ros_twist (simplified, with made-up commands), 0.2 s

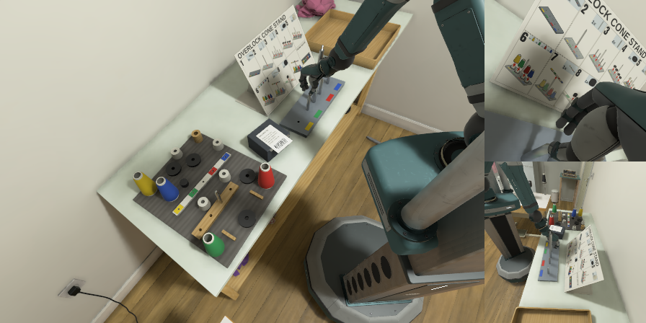R 545 248 912, 1 0 -100, 90 43 1, 21, tips 14 29 124, 21 65 126, 4 65 125. Base. Camera -231 465 1636, 55 7 -83, -5 -99 -11

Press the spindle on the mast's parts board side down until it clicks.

twist: {linear: {x: -0.003, y: 0.000, z: -0.039}, angular: {x: 0.00, y: 0.00, z: 0.00}}
gripper: {position: 0.022}
thumb: {thumb_x: 0.000, thumb_y: 0.000, thumb_z: 0.000}
index: {index_x: 0.000, index_y: 0.000, index_z: 0.000}
middle: {middle_x: 0.000, middle_y: 0.000, middle_z: 0.000}
cmd_vel: {linear: {x: 0.000, y: 0.000}, angular: {z: 0.00}}
